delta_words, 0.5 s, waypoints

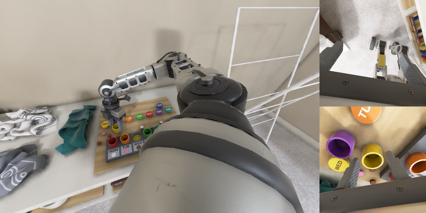R -224 445 331, -8 98 -16, 89 0 -46, 52. L -403 186 -199, 0 100 0, 40 0 91, 110. Base. Head -66 43. Camera 492, 0 68 73, 100 0 0

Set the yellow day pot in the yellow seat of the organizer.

R down 3 tipaway 0 close 17 L right 0 B500500500 E501500
